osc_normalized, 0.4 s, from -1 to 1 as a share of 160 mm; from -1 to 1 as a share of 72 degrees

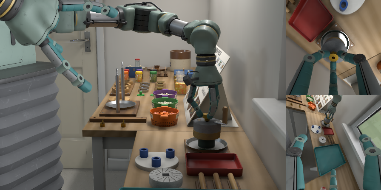R 454 -126 1199, 27 81 -51, 96 -27 8, 142, tips 0 -82 147, 71 41 147, -71 41 147. L 511 429 945, 6 -1 -100, -98 -19 -5, 24, tips 0 20 147, 17 -9 147, -18 -10 147. Base. Camera 881 -715 1277, -45 87 -22, 89 46 -1

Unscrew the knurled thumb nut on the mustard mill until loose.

[0.000, 0.000, 0.000, 0.000, 0.000, 0.000, -1.00, 0.000, 0.000, 0.000, 0.000, 0.000, 0.000, 0.000, 0.000, 0.000, 0.000, 0.000, 0.000, -0.005, 0.003, 0.166, 0.90, 0.000, -0.043, -0.014, -0.050, 0.024, -0.020, 0.045, 0.025, -0.023, 0.000, 0.000, 0.000]
